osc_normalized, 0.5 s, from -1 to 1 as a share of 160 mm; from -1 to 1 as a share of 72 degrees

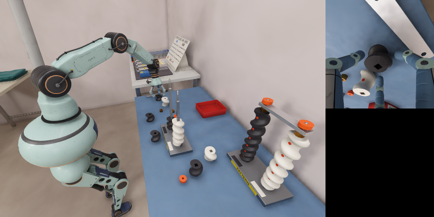R 581 158 38, -2 -22 -98, 100 -9 0, 69, tips 0 -42 147, 36 21 147, -37 21 147. Base. Camera 78 -774 619, 41 72 -56, 84 -53 -7

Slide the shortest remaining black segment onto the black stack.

[0.005, 0.003, -0.053, 0.000, 0.000, 0.000, 0.33, 0.000, 0.061, -0.003, -0.040, -0.027, -0.003, 0.041, -0.025, -0.003, 0.000, 0.000, 0.000]
